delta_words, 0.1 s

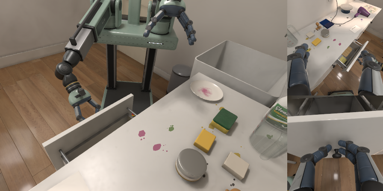R -151 553 447, 59 58 -56, -69 0 -72, 16, tips 0 -17 146, 12 15 146, -12 16 147. L 109 194 529, -5 61 -79, -100 0 6, 126, tips 0 77 144, 12 -76 146, -12 -76 146. Camera 1316, 7 66 75, 99 -11 0

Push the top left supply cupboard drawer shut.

R right 40 near 36 tipaway 0 open 1t500500500i500502502m500500500 L tipaway 0t500500500i500500500m500499500
